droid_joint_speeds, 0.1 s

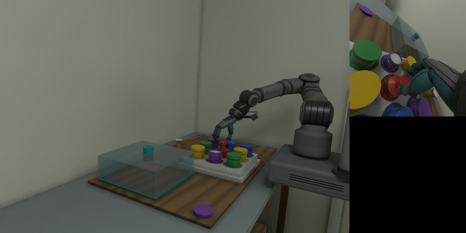R joints 83 68 94 141 -84 38 14, 389 87 119, 4 0 -100, 67 74 3, 26, tips 13 18 104, 18 57 105, 3 57 105. Torso joints 529. Base. Camera -6 1125 420, 52 -84 -18, -85 -53 4

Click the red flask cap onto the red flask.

[-0.04, -0.02, -0.12, 0.01, -0.13, -0.08, 0.07, 0.86, 0.000, 0.000, 0.000, 0.000, 0.000, 0.000, 0.000, 0.000, 0.000, 0.000, 0.000, 0.000, 0.00]
